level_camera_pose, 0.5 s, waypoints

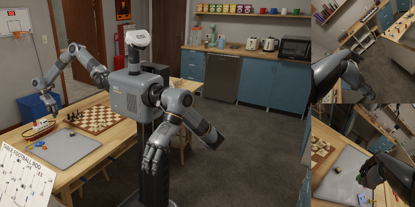R -686 717 1413, -1 100 1, 72 1 -69, 13, tips 16 33 123, 25 63 125, 6 62 124, -14 43 56. L 7 510 656, 0 100 0, 62 0 79, 96, tips 17 13 122, 29 -106 123, 6 -107 125, -18 -107 121. Base. Camera 914, 0 42 91, 100 0 0
R329679603499600501572501431013t500500500i500500500m500500500r500500500 L502627414500600500562500579096t500500500i500500500m500500500r500500500 B500500500

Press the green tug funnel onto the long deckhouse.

R314679606499600501524501403001t504524490i499486495m500490496r500499501
